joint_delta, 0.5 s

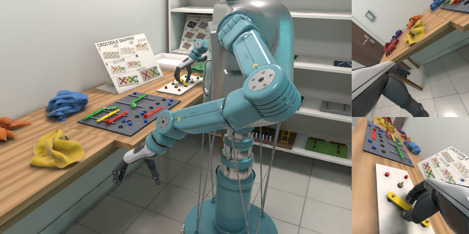R joints -39 47 46 88 97 -61 -61, 259 -581 35, 2 6 -100, 95 31 4, 27, tips 15 26 124, 24 68 125, 6 68 125. L joints -41 75 9 124 22 -38 57, 348 400 28, 0 0 -100, -100 0 0, 96, tips 15 12 123, 21 -106 124, 4 -106 125. Torso joints 309. Base. Camera 185 1133 569, 6 -91 -41, -100 -7 0

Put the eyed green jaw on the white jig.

R458519522663414540718501t500500500i500501500m500500500 L503500496499499500501500 B500500500
